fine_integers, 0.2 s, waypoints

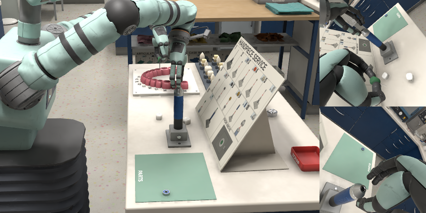R 495 -78 188, 0 0 -100, -34 -94 0, 36, tips 13 15 105, 20 64 105, 5 64 105. L 455 132 185, 0 0 -100, -34 94 0, 3, tips 15 -27 90, 15 -48 92, 5 -37 55. Base. Camera 367 -1280 642, 6 91 -40, 100 -6 0
49488,-7768,18835,-30926,5405,13,3630,1272,1503,10452,1982,6415,10541,522,6370,10505,45534,13171,18488,-5437,30914,-64,297,1483,-2694,9024,1528,-4819,9176,544,-3683,5496,0,0,0

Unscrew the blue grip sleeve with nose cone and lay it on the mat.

49488,-7972,18806,-30971,5291,99,3623,1285,1434,10457,1979,6389,10555,525,6403,10529,45558,13029,18491,-5550,30869,-116,0,1535,-3008,8901,1626,-4479,9041,539,-3683,5539,86,82,-13
